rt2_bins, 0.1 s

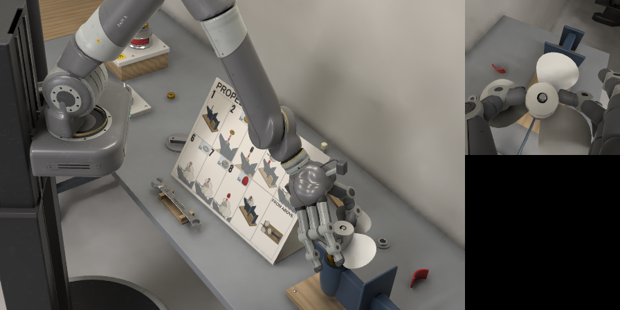R 649 -273 224, 60 -42 -69, -57 -82 1, 43, tips 0 -35 158, 30 94 176, 0 32 160, -30 95 176. Base. Camera 318 -1370 1308, 6 78 -62, 100 -3 5

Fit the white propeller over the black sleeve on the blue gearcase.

0 128 128 121 128 128 127 207 128 128 128 128 128 128 128 128 128 128 128 128 128 128 128
